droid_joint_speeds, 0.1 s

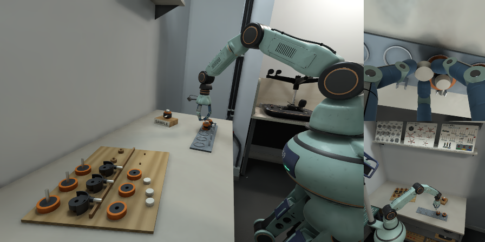R joints 37 56 72 5 49 67, 483 -377 95, 0 1 -100, -30 -95 -1, 22, tips 0 -19 146, 16 9 146, -16 9 146. Torso joints 307. Base. Camera 340 711 391, 23 -93 -29, -96 -26 9

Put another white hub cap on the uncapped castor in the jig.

[0.31, 0.30, -0.69, -0.05, 0.45, -0.06, 0.95, 0.000, 0.000, 0.000, 0.000, 0.000, 0.000, 0.000, 0.000, 0.000, 0.000, 0.000, 0.000, 0.00]
